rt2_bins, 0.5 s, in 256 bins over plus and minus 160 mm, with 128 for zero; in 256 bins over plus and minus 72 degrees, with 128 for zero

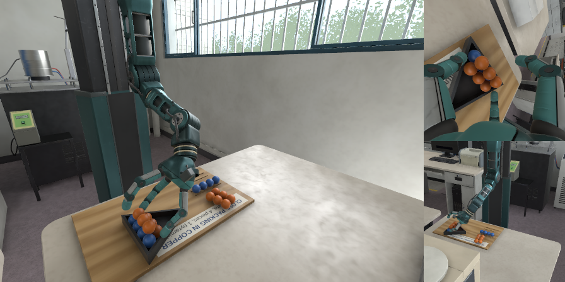R 327 -237 77, -21 -77 -61, -91 -7 40, 103, tips 0 -63 152, 45 26 152, -55 32 152. Base. Camera 656 -467 396, -51 79 -35, 84 55 1

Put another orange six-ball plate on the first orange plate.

0 142 166 148 136 129 134 110 128 135 128 124 126 128 135 124 128 128 128 128
